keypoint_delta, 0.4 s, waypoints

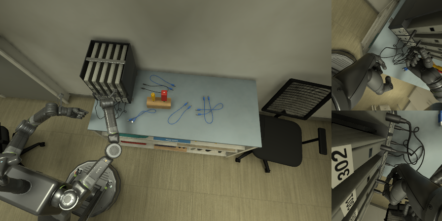R -486 1212 561, -80 29 53, 31 95 -6, 0, tips 17 37 105, 19 52 107, 6 45 63, -10 42 56, -22 41 51. L -546 1194 429, 96 22 -18, 13 -91 -40, 12, tips 17 -28 107, 18 -66 108, 7 -44 74, -10 -40 66, -22 -40 59. Base. Camera 1354, 1 93 36, 100 -1 0

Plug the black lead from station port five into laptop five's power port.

R503497504500500501501500501t502511494i502490494m500500500r500499500l500500500 L499501500501494500500502504t500500500i500500500m500500500r500500500l501500499 B500500501
